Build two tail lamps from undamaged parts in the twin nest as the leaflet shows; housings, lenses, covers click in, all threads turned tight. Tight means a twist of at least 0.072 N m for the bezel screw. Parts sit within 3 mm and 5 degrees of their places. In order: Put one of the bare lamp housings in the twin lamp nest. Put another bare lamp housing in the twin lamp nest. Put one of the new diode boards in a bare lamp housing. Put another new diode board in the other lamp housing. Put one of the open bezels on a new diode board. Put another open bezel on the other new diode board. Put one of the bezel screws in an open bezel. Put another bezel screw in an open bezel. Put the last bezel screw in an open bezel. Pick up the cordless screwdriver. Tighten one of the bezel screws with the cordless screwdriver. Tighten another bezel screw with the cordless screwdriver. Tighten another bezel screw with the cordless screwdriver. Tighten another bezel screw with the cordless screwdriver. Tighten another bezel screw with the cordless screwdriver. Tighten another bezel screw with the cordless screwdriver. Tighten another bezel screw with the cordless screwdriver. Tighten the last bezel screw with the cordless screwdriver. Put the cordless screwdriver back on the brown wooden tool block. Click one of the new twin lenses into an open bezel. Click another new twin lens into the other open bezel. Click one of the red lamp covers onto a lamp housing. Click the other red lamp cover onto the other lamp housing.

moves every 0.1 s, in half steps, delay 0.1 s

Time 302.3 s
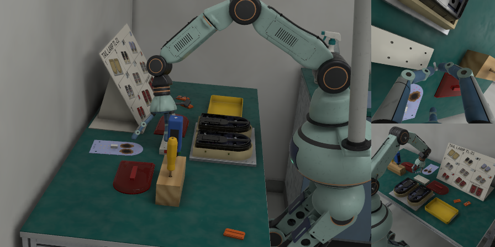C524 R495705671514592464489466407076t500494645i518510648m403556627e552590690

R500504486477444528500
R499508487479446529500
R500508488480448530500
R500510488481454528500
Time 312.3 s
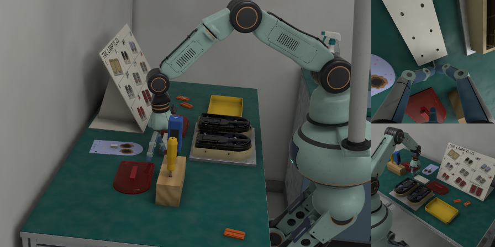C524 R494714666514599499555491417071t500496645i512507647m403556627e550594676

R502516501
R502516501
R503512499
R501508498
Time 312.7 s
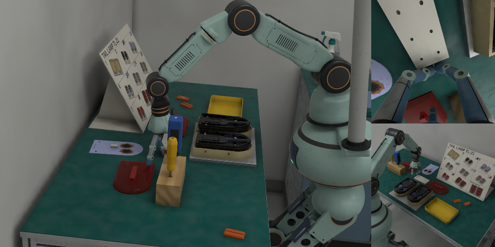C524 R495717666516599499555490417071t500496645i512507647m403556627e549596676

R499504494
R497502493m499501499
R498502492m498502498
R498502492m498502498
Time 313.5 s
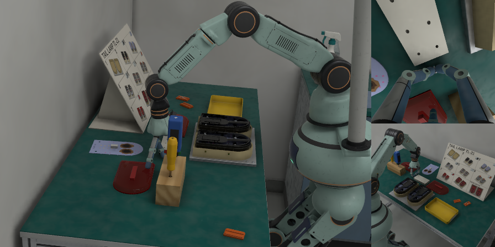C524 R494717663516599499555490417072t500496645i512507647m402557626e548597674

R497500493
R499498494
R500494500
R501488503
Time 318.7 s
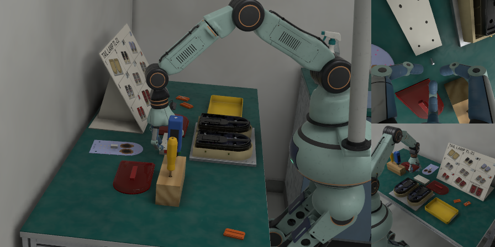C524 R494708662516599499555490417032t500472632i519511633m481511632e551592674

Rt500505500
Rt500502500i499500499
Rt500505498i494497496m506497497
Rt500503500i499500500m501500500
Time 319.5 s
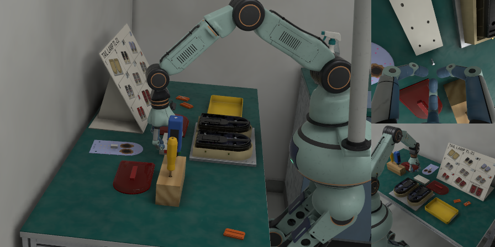C524 R494708661514599499560491420019t500481631i515508631m486508631e552591674

R506506499498478511500
R506506499498478511500
R505506496501480510500
R505506496501480510500
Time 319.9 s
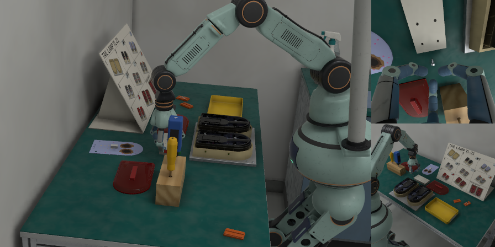C524 R495710661506600499572495431024t500480632i517510633m483510633e554588674

R504506498500484507500
R503504499501488506500
R503502499501494503500
R500500500499498502500
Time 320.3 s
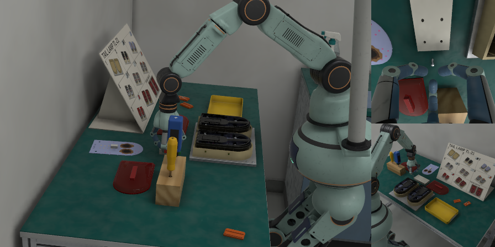C524 R496711661501600500580499440024t500480632i517510633m483510633e555586673

hold
R500500500
hold
hold
R500510500
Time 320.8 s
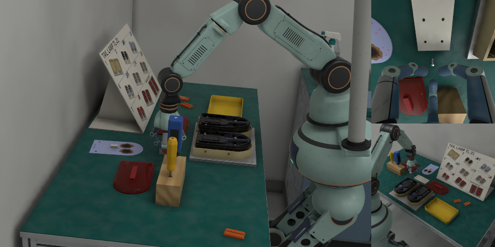C524 R496711661501600500580499440024t500480632i517510633m483510633e555586673

R500522500
R500530500
R500534500
R500530500
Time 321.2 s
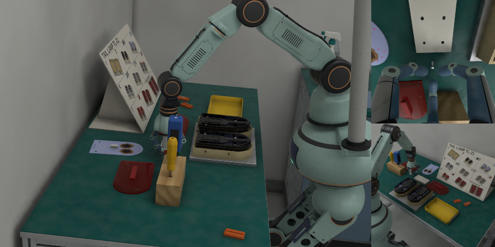C524 R496716661501600500580499440024t500480632i517510633m483510633e553590673

R500524500
R500516500
R500512500
R500508500
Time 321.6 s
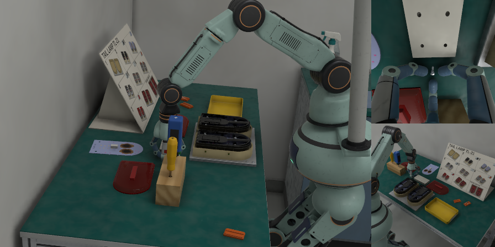C524 R496720661501600500580499440024t500480632i517510633m483510633e551592673

hold
hold
Rt500505500i496498500m504498500
hold
Rt500505500i496498500
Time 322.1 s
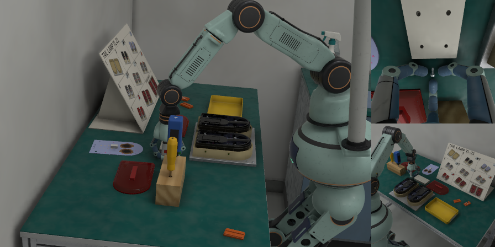C524 R496721661501600500580499440021t500482632i516509632m484509632e551593673

Rt500504500i496498500m504498500
Rt500503500i496498500m504498500
Rt500503500i496498500m504498500
Rt500504500i496498500m504498500
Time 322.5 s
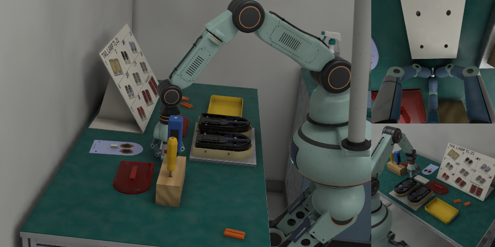C524 R496721661501600500580499440010t500487632i512506632m489507632e551593673

Ri496498500m504498500
Rt500504500i496498500m504498500
Rt500499500i499500500m500499500
Rt500501499i497499498m503498498
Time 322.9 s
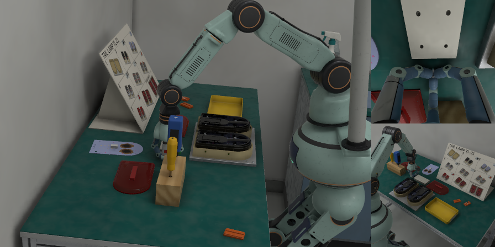C524 R496721661501600500580499440004t500490633i509505633m491505633e551593673

Rm503498497
hold
Rt500502499m502499498
hold
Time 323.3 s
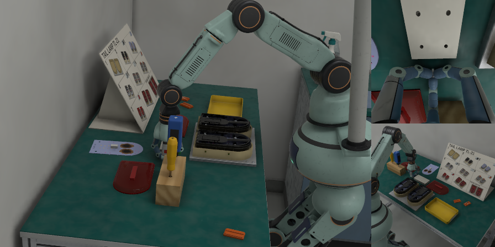C524 R496721661501600500580499440004t500490632i508505632m492505632e551593673

hold
R500492500
R500484500
R500482500i498498498
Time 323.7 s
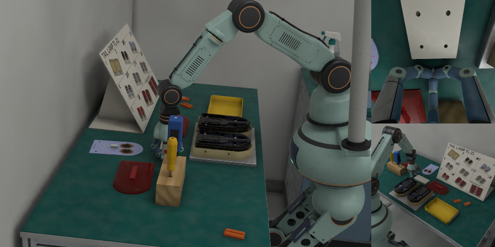C524 R496720661501600500580499440004t500490632i508505632m491505632e552591673

R500482500
R498480499
R500482500i498499499
R500490500
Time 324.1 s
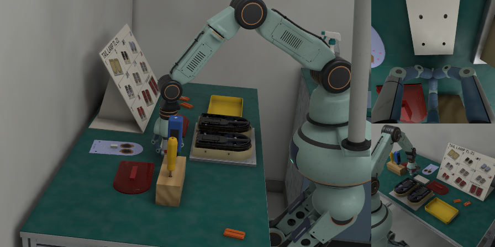C524 R495716660501600500580499440004t500490632i508504632m491505632e554589673

hold
hold
hold
R500490500
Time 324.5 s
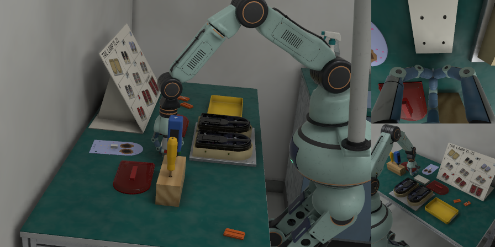C524 R496715661501600500580499440004t500490632i508504632m491505632e554589673

R501478506
R499470531
R497472560500498500500i498500499
R493480584
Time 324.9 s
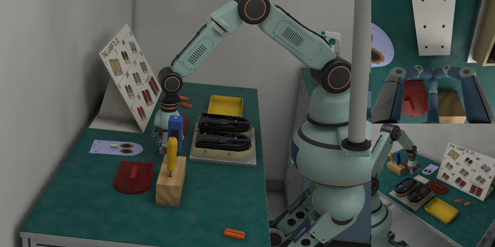C524 R495710667501600500580499440004t500490632i508504632m491505632e556585677

R491490597500496500500m502498499
R494498601
R495500595t500502499
R495506580503498499500
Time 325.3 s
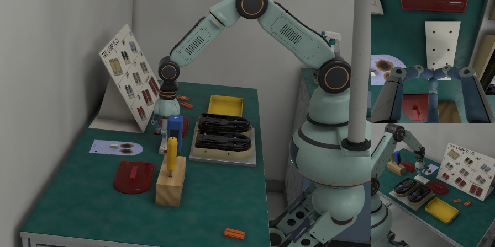C524 R494708688501600499581499442003t500490632i508504632m491505632e556585687

R496514562
R498518537i498499499
R499516516
R499510504m503499498
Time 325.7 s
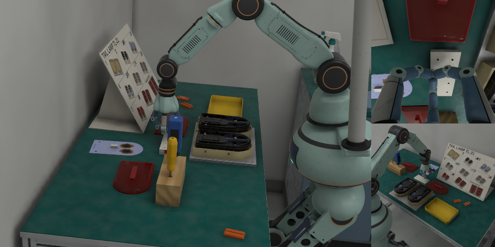C524 R493711697501600500582499442003t500490632i508504632m491505632e554587692

R500504500
hold
hold
hold
R500506500
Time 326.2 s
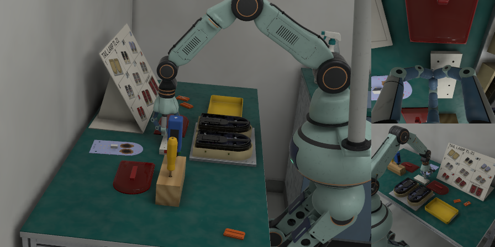C524 R493712697501600500582500442003t500491632i508504632m491505632e554587692

R500510500
R500512500
R498512499
R498510499499500502500
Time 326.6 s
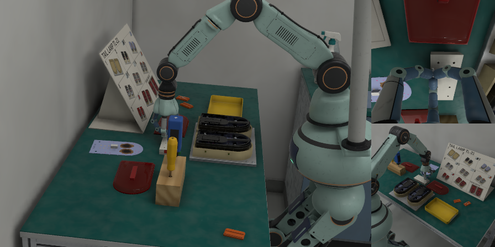C524 R493714697501600500582500442003t500491632i508504632m491505632e553589692

R500510500
hold
hold
hold
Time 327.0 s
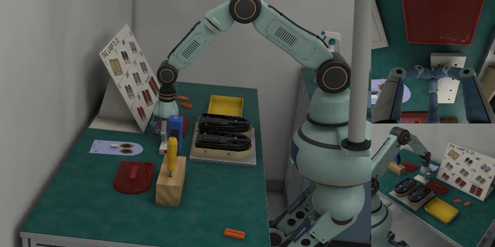C524 R493716697500600500582500442003t500491632i508504632m491505632e553590692

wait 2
Rt500501499i499500499m501499499
Rt500501500i499500500m501500500
Rt500498500i502501500m498501500
Rt500495500i504502500m496502500
Rt500491500i508505500m492504500
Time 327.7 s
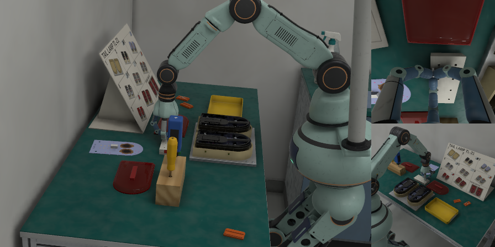C524 R493716697500600500582500442007t500489632i509505632m490506632e553590692

hold
hold
Rm498501500
hold
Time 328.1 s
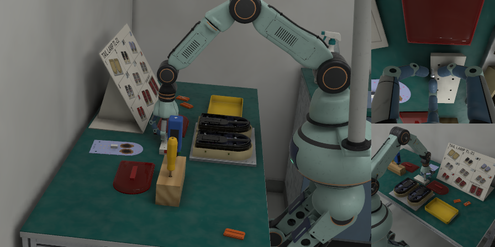C524 R493716697500600500582500442022t500481632i516510632m483509632e553590692

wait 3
R500494500
R500486500
R500480500
R500478500
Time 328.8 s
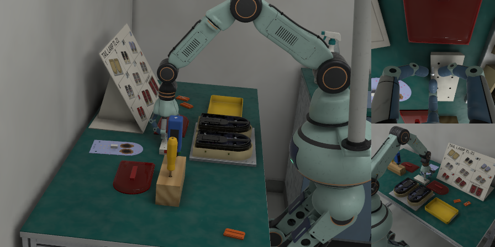C524 R493713697500600500582500442022t500481632i516510632m483509632e554588692

R500476500
R500478500
R500480500
R500484500
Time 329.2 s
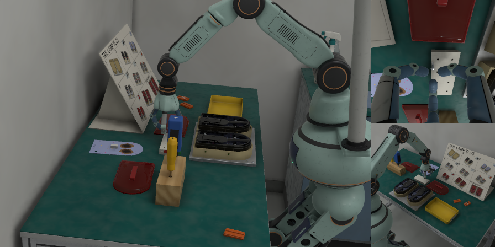C524 R493708697500600500582500442022t500481632i516510632m483509632e556585692

R500492500
hold
R498498499
hold
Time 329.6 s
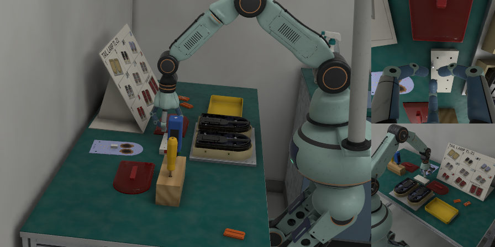C524 R493707697500600500582500442022t500481632i516510632m483509632e556584691

R500500500
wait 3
Rt500497503i502501503m498501503
Rt500484511i514508511m487508511
Rt500462517i533519517m467519517
Rt500447512i547527512m453527512
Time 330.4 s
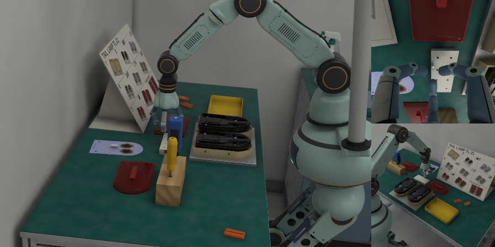C524 R493707697500600500582500442038t500472639i523513639m477513639e556584691

Rt500457504i542524503m458525503
Rt500471497
hold
Rt500494499i504502499m496502499
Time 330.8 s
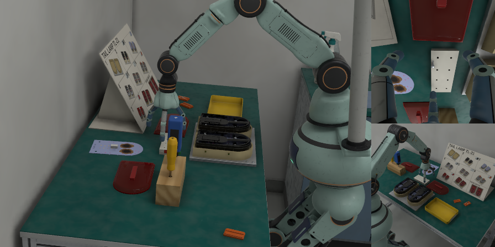C524 R493707697500600500582500442142t500421647i569540647m431540647e556584691

hold
hold
Rt500502500i496498501m488507493
Rt500519506i486492505m487507492
Rt500520506m487507492
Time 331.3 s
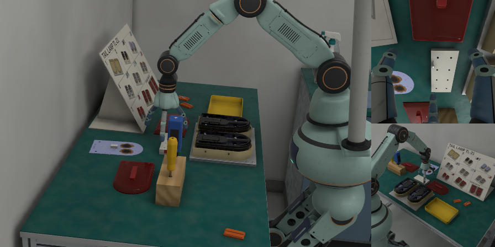C524 R493707697500600500582500442142t500419647i569540647m424544644e556584691

Rt500520506i486492504m488507491
Rt500521503i486492503m488507490
Rt500521502i486492502m489506490
Rt500521501i486492501m491505491
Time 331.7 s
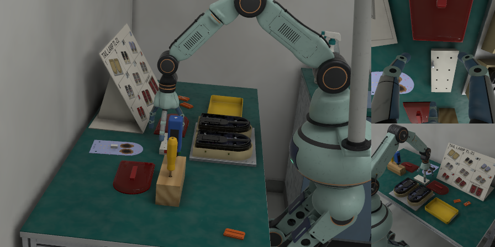C524 R493707697500600500582500442130t500446654i552530652m409552633e556584691

Rt500521499i486492500
Rt500521498i486492500m497502497
Rt500520497i487493499
Rt500520495i490494498
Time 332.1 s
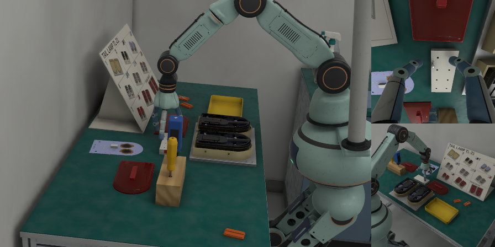C524 R493707697500600500582500442105t500472653i536521653m402556627e556584691

Rt500516495i493496498
R500498500t500514493i492495496
R500488500501502498500i493496496
R500474500501508498500
